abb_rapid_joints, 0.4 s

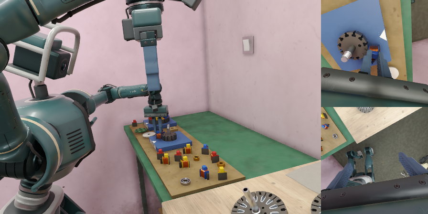R joints -15 143 42 78 -40 111 -155, 385 -298 410, 0 0 -100, 0 -100 0, 110. L joints 91 80 -84 116 -87 96 -70, 377 375 82, 0 1 -100, -96 26 0, 14. Torso joints 329. Base. Camera 389 -768 465, 1 97 -23, 99 -3 -10
T_ROB_R: MoveAbsJ [-14.9,143.4,41.9,77.7,-40.0,110.7,-154.9], vmax, fine, tool0;
T_ROB_R: g_MoveTo 110.0;
T_ROB_L: MoveAbsJ [91.1,80.0,-84.2,115.5,-87.3,96.4,-69.7], vmax, fine, tool0;
T_ROB_L: g_MoveTo 14.0;
Set_torso [328.9];
Set_base [0.0,0.0,0.0];

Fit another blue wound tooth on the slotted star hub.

T_ROB_L: MoveAbsJ [90.6,80.1,-84.5,115.6,-87.7,95.7,-69.7], vmax, fine, tool0;
T_ROB_L: g_MoveTo 0.0;
Set_base [-0.3,0.2,0.0];
